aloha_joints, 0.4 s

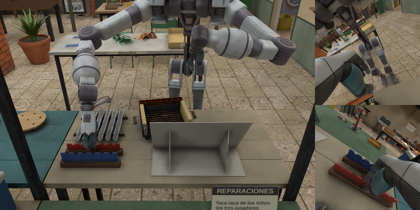R joints 78 49 -86 71 65 -36 22, 846 -370 61, 1 0 -100, 98 17 1, 0, tips 21 47 153, 28 67 155, 5 68 154. L joints 76 42 -67 124 114 -100 -77, 387 85 287, 0 2 -100, 95 31 1, 35, tips 21 -30 153, 30 -86 155, 5 -86 155. Torso joints 547. Base. Camera 1774 147 892, -84 -17 -52, -19 98 -2
[1.330, 0.730, -1.177, 2.163, 1.988, -1.738, -1.342, 0.30, 0.021, -0.030, 0.153, 0.030, -0.086, 0.155, 0.005, -0.086, 0.155, 1.360, 0.850, -1.495, 1.244, 1.139, -0.635, 0.387, 0.00, 0.021, 0.047, 0.153, 0.028, 0.067, 0.155, 0.005, 0.068, 0.154, 0.547, 0.000, 0.000, 0.000]

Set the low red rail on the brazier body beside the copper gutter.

[1.329, 0.731, -1.177, 2.164, 1.987, -1.737, -1.342, 0.30, 0.022, -0.029, 0.153, 0.030, -0.086, 0.155, 0.005, -0.086, 0.155, 1.372, 0.863, -1.487, 1.267, 1.138, -0.658, 0.393, 0.00, 0.025, 0.073, 0.142, 0.029, 0.049, 0.147, 0.006, 0.058, 0.150, 0.548, 0.000, 0.000, 0.000]
